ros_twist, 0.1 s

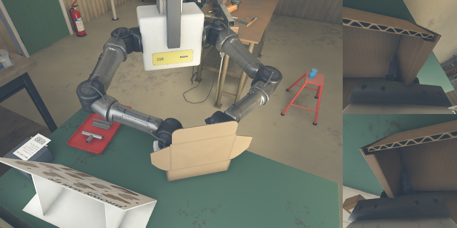R 591 -128 864, 0 -13 -99, -1 99 -13, 15. L 587 105 863, 0 13 -99, -1 99 13, 15. Base. Camera 1081 -188 1605, -71 13 -70, 18 98 -1

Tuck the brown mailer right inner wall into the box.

right_twist: {linear: {x: 0.005, y: 0.018, z: 0.070}, angular: {x: 0.27, y: -0.03, z: 0.00}}
right_gripper: {position: 0.034}
left_twist: {linear: {x: -0.001, y: 0.003, z: 0.080}, angular: {x: -0.26, y: -0.05, z: 0.00}}
left_gripper: {position: 0.034}
cmd_vel: {linear: {x: 0.000, y: 0.000}, angular: {z: 0.00}}
